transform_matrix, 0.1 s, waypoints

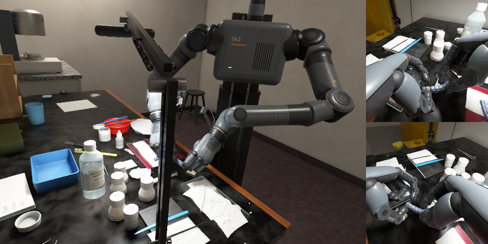R 441 -235 61, -7 47 -88, 98 -12 -14, 0, tips 17 37 123, 24 56 124, 6 44 67, -13 42 59. L 449 -194 47, -9 -60 -80, -100 6 7, 7, tips 17 -29 107, 25 -63 109, 6 -43 74, -13 -40 66. Camera 1078 -119 454, -92 -13 -37, -17 98 7
right matrix: 0.172 0.982 -0.071 0.441 0.875 -0.119 0.470 -0.235 0.453 -0.143 -0.880 0.061; gripper: 0.000; thumb: 0.017 0.037 0.123; index: 0.024 0.056 0.124; middle: 0.006 0.044 0.067; ring: -0.013 0.042 0.059
left matrix: -0.002 -0.996 -0.089 0.449 -0.801 0.055 -0.597 -0.194 0.599 0.070 -0.798 0.047; gripper: 0.007; thumb: 0.017 -0.029 0.107; index: 0.025 -0.063 0.109; middle: 0.006 -0.043 0.074; ring: -0.013 -0.040 0.066

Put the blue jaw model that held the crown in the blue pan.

right matrix: 0.172 0.983 -0.071 0.441 0.875 -0.119 0.470 -0.235 0.453 -0.143 -0.880 0.061; thumb: 0.018 0.041 0.122; index: 0.024 0.053 0.124; middle: 0.006 0.045 0.065; ring: -0.014 0.042 0.058
left matrix: 0.001 -0.995 -0.100 0.450 -0.798 0.060 -0.599 -0.195 0.602 0.080 -0.794 0.043; index: 0.026 -0.063 0.108; middle: 0.006 -0.044 0.075; ring: -0.013 -0.040 0.065
